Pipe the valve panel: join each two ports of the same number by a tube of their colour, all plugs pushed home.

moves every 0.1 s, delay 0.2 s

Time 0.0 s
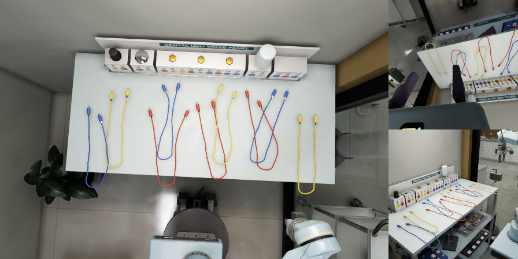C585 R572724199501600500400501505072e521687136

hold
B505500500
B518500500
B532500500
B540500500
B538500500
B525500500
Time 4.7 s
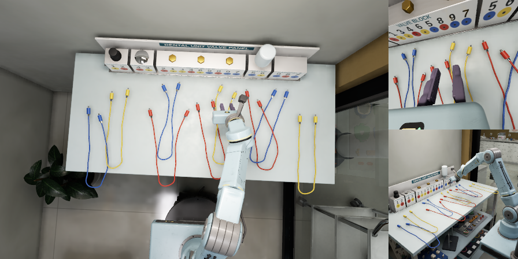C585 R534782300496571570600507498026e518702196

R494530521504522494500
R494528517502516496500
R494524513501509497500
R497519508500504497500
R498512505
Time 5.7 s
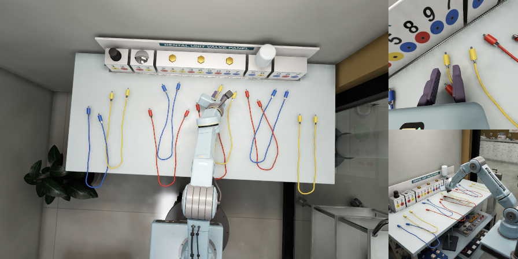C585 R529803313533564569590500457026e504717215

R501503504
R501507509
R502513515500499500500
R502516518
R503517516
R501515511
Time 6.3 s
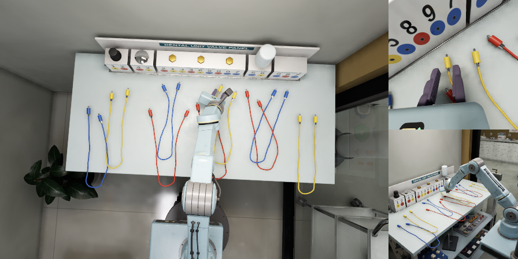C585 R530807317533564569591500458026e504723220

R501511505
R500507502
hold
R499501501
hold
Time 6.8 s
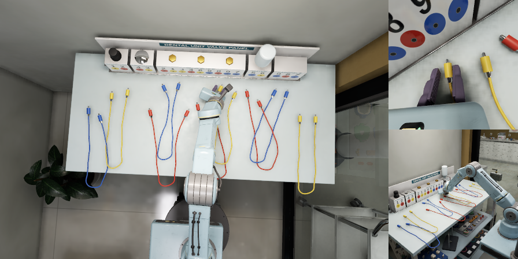C585 R530813321533564569591500458026e505728224

R500500500500500500475
hold
hold
hold
hold
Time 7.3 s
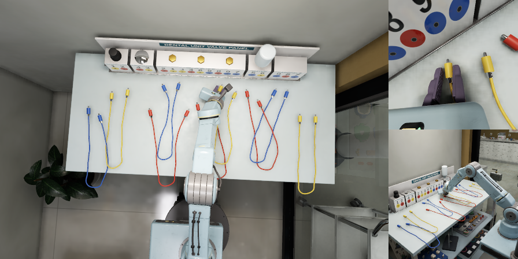C585 R530813321533564569591500458015e505728224

hold
hold
hold
R499497500500499500500
R498493500500498500500
R494485499500496500500
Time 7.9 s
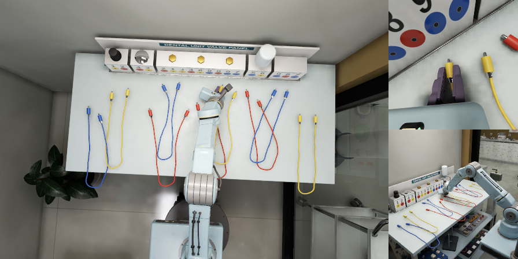C585 R530813321533564569591500458013e505728224

R488478499500494500500
R478473499500490500500
R469474499500487500500
R464479498500486500500
R462485499500486500500
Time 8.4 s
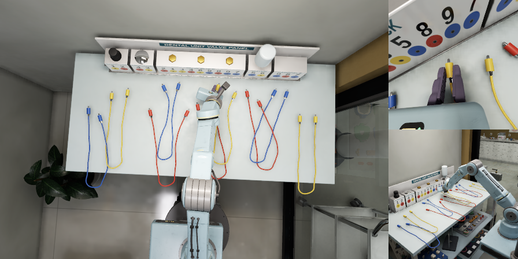C585 R525804321525564572595500467013e503722219

R470496503500487500500
R480506507500489500500
R490512511500491501500
R495512512500494501500
R499507510
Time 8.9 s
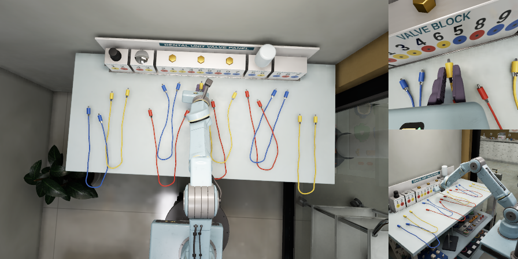C585 R507800323506564576600500493013e508720217

R499503507501499500500
R500501504
R502501503
hold
hold
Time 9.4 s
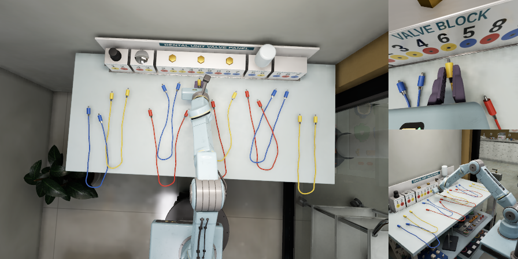C585 R507803327502564577600500497013e509723220

hold
R500499502
R500500504
R501501507499501500500
R502501509
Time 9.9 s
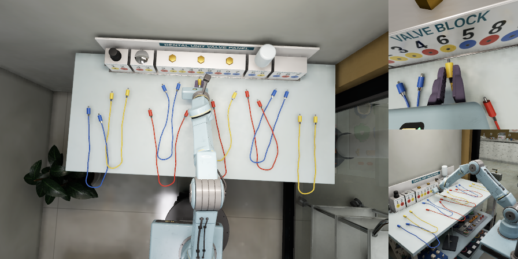C585 R507802328502564577600500497013e508724221

R500499509
R502500509
R501500509
R500500509501501499500
R501500509
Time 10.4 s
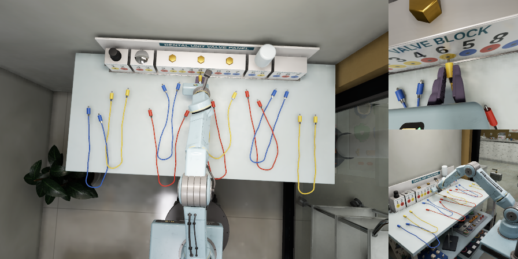C585 R508803332503564576600500496013e499727223

R501500511
R501500511
R501500512
hold
hold
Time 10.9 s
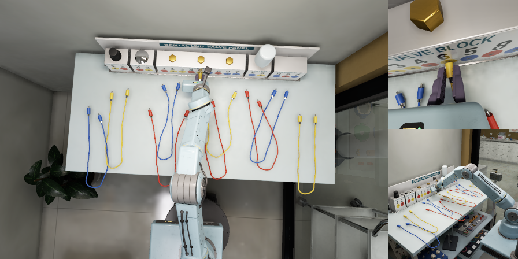C585 R507803334504565576600500496013e494730225

R501500506
R501500505
R500500503
R500500502501500500500
hold
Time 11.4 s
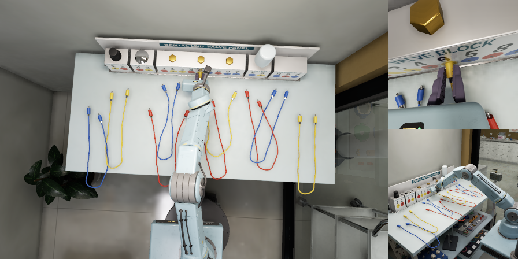C585 R507803335504565576600500496013e494730225

R500500501
R500500501500500500500
R500500500
hold
hold
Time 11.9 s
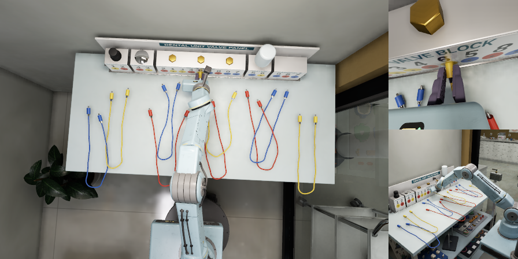C585 R507803335504565576600500495013e494730225

R500500500500500500511
hold
hold
hold
hold
hold
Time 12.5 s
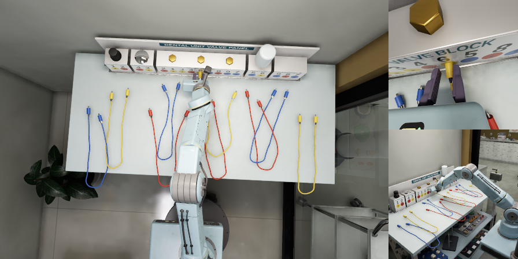C585 R508803335504565576600499495025e494730225

R500497499
R501494497
R503487493500502500500
R507481488500504500500
R515482481500507501500
R526486475500510501500
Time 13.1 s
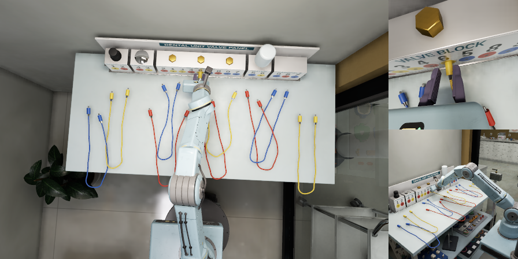C585 R508799332505564576600499494025e493728223

R537493472500512500500
R544499470500514500500
R545503470499514500500
R543505471499513500500
R536511475500512500500
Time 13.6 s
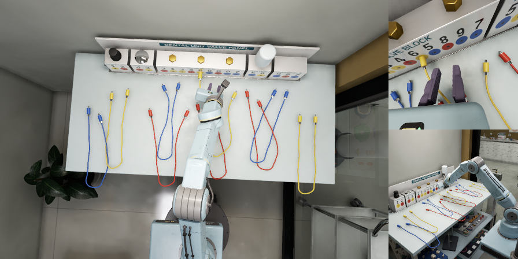C585 R529794317522565573595500470025e499715213

R530517480500511500500
R519519488500508500500
R509517494500505500500
R506511496
R501504499
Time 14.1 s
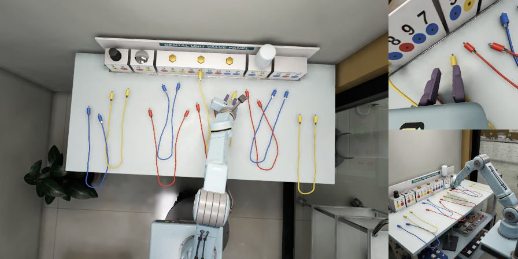C585 R542801308534565568589501455025e512714212

hold
R500501500
hold
hold
R501503504
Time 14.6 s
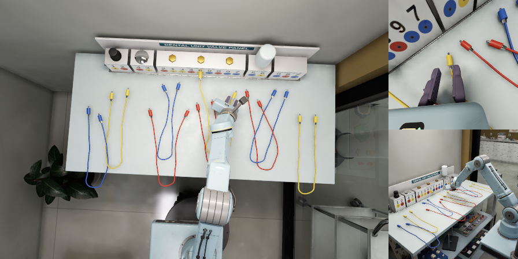C585 R543803307535565568589501454025e514715212

R503507508500499499500
R505514512500498499500
R506517514500498500500
R506517512500498500500
R503514508
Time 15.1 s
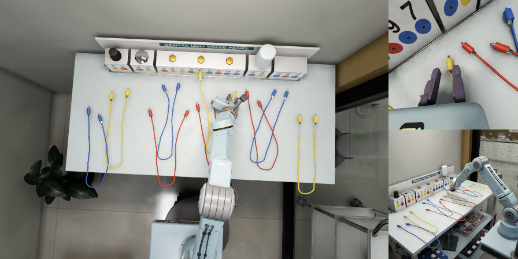C585 R545809312534564569590500455025e517720217

R501510504
R500507502
hold
R499500500
hold
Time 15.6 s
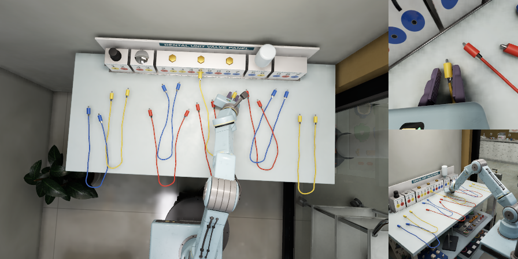C585 R546813314533564569590500456025e520724220

R499500500500500500476
hold
hold
hold
hold
hold
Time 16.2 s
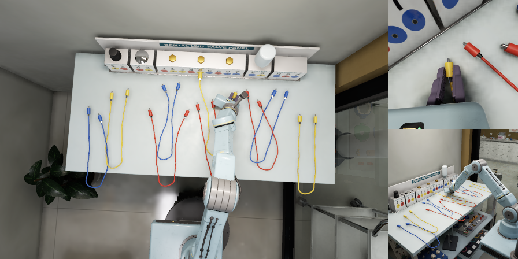C585 R546813314533564569590500456014e520724220

hold
hold
R501497501500499500500
R501493501499498500500
R504487500497497501500
R505482500495496502500
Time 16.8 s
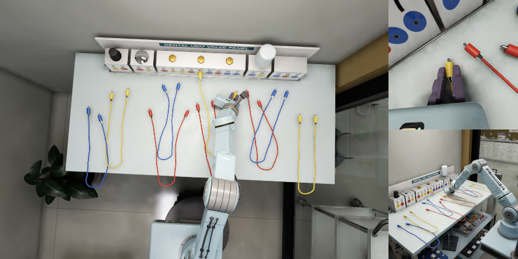C585 R546812314532565569591500458013e519724219

R508481501495495503500
R508484503495495503500e469503505
R512487502493495502500e480506506
R514488502492494502500e493507506
R523487503492491502500e510508506
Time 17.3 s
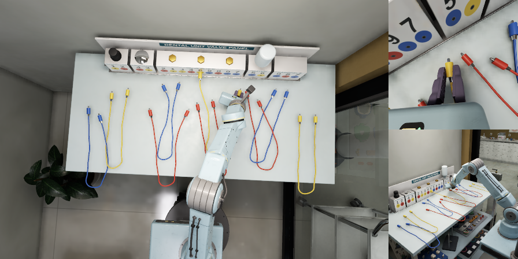C585 R550804315524572565594500465013e508722219

R531488505493489502500
R535493507497488502500
R533497510502488501500
R527503512508489499500
R519507514512491499500
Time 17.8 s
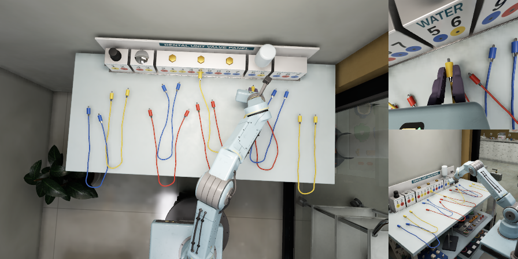C585 R564798318510579560599500484013e515727223

R511510514513493499500
R504510513512495499500
R501506510508498499500
R500502507
R499501505501500500500
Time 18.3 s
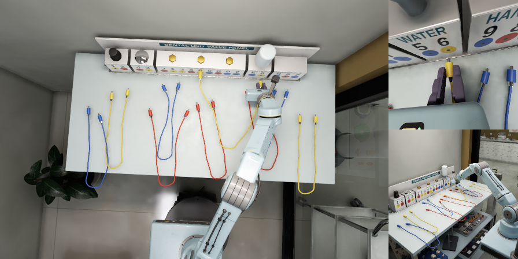C585 R572803325503565576600500497013e535733221

R500501503
R501500501
hold
hold
hold
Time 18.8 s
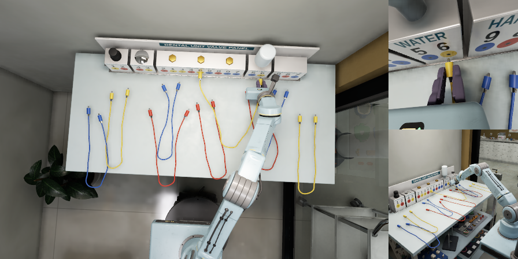C585 R572803327503564577600499497013e537735222

hold
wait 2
R500500501
R501501503500500501500
R501501504
R500500506
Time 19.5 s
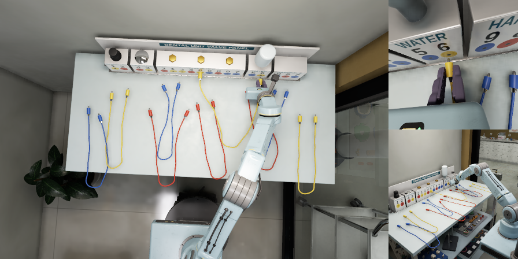C585 R572803327503564577600500497013e536735222

R499500507
R499501509501500500500
R499500510
R498500512
R497500511
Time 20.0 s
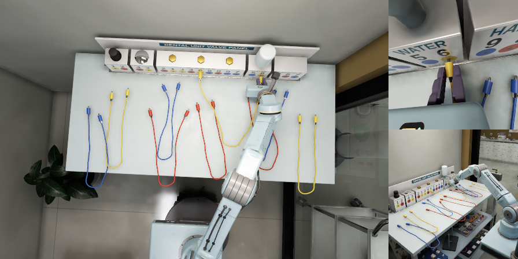C585 R572803329502564577600500497013e536738224

R498501511502500500500
hold
R498501508
R499501506501500500500
R499500503500500500500
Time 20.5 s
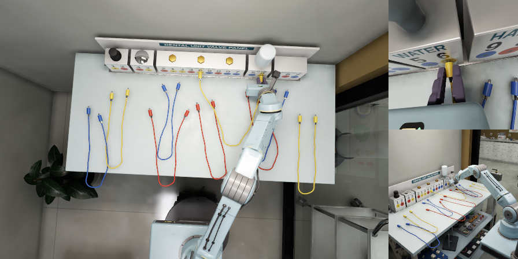C585 R572803330502564577600500497013e535739225

R500500502
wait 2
R499501503
R499501505
R498501508501500500500
R497501510502500500500
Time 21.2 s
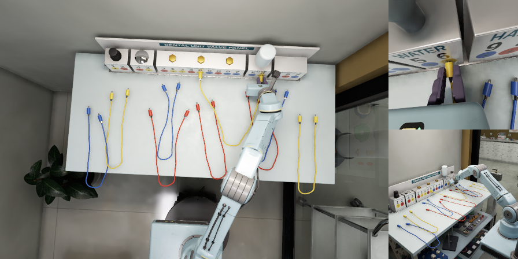C585 R572803330502564576600500497013e535739225

R497501512
R496501513
R496501513503501500500
R497501511
R497501508501500501500
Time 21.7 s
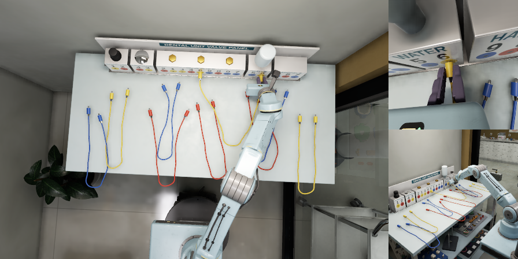C585 R572803331502564576600500497013e535740225

R498500504
R499500501500499500500
R500500499
hold
hold
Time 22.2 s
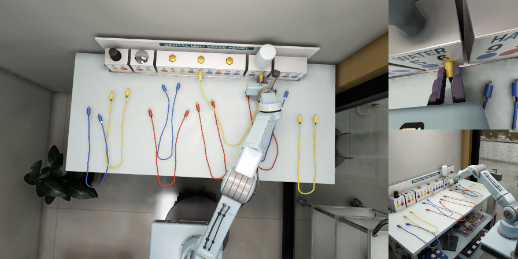C585 R572803331502564577600500497013e535739225

R499500499499500500512
hold
R499500499
hold
hold
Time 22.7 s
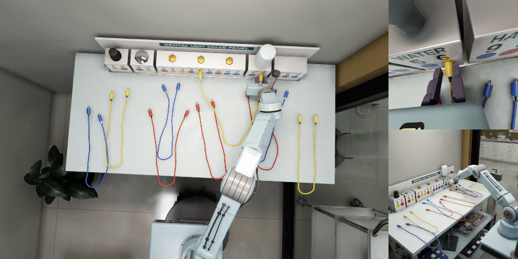C585 R572803331503565576600500497026e535739225

hold
R500498499
R501494498
R502487494500502500500
R505483489500506500500
R509482482500510500500
R514486476500513500500
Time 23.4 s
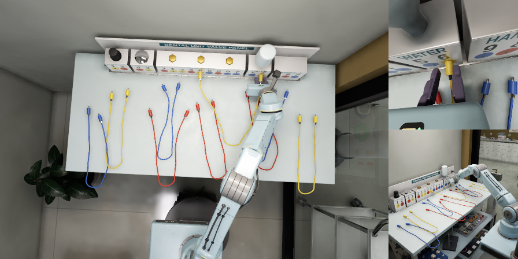C585 R573800329503565576600500496026e534737224

R518494473500515500500
R521502472500517500500
R521511475500517500500
R518516479500515500500
R512518485500511500500
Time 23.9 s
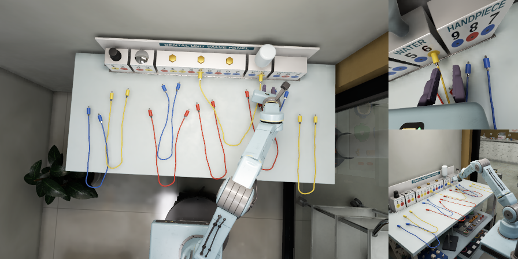C585 R581795317522564573596501471026e531725217

R507515491500507500500
R504510495500504500500
hold
R499501500
hold
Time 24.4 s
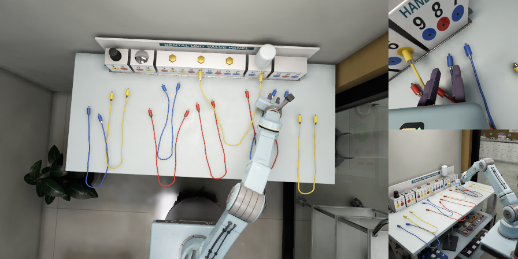C585 R587803309535564568588501453026e539725213

hold
hold
R501504504
R504508507499500499500
R506514511
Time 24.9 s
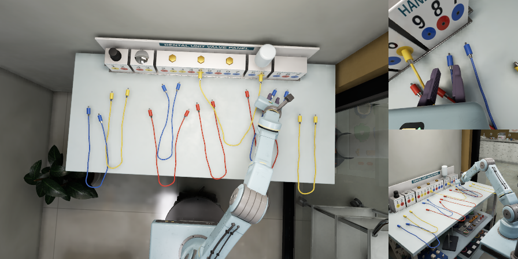C585 R587803310535564568588501453026e541725213

R505517515
R506518512
R503515508
R502509504
R501506502
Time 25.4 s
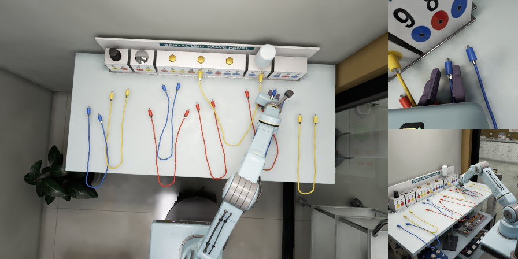C585 R589812316536565567589500453026e537735221

R499503501
R499501500
hold
hold
hold
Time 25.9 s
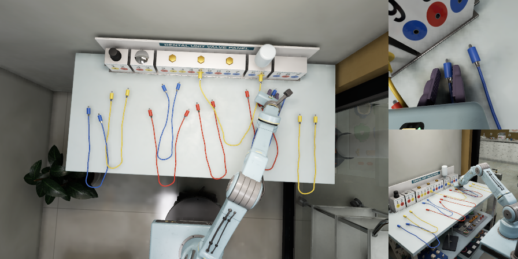C585 R590814316536564568588500453026e540736221

R500500501500499500475
hold
hold
hold
hold
hold
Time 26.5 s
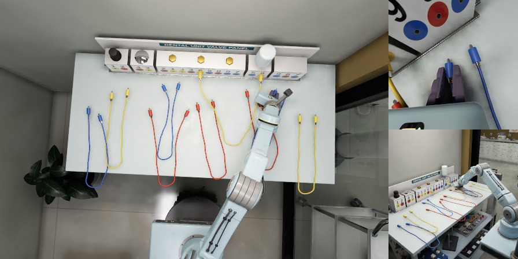C585 R589814316535564568589500454014e540736221

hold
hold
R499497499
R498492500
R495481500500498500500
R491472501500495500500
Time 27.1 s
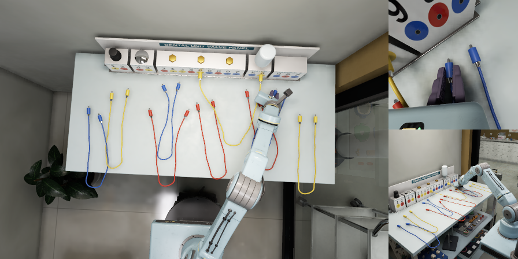C585 R589812316535564568589500454014e537735222

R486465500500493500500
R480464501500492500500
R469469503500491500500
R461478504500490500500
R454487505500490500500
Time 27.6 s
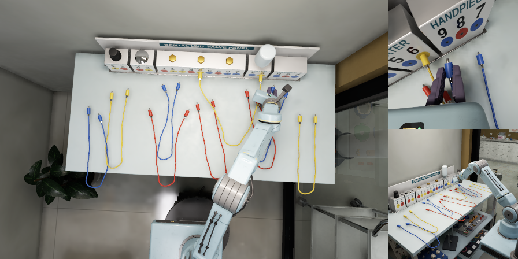C585 R581796317527564572594500465016e528728220

R450495505500490500500
R450503504500490500500
R452508505500489500500
R463516507500490500500
R474521510500492501500
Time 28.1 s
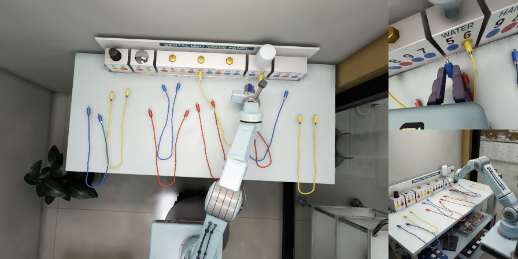C585 R555793319513564576599499483014e521719215

R486522512500494501500
R494518513500496500500
R499511511500497500500
R500504509
R500501505
